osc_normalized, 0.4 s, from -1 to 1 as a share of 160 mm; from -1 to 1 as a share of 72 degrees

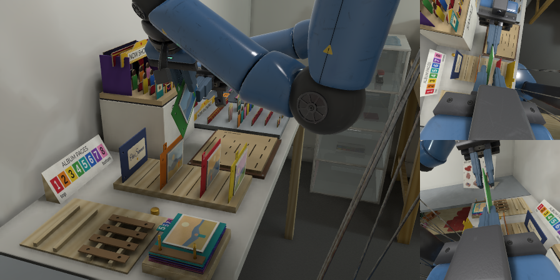R 488 11 214, -28 95 -15, 96 28 2, 4. L 467 77 260, 18 -57 -80, -96 -28 -2, 18. Base. Camera -43 731 509, 51 -75 -42, -82 -57 0

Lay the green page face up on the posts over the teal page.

[-0.003, 0.000, -0.001, 0.000, 0.000, 0.000, 1.00, -0.067, 0.239, 0.102, 0.011, 0.021, 0.051, 0.48, 0.000, 0.000, 0.000]
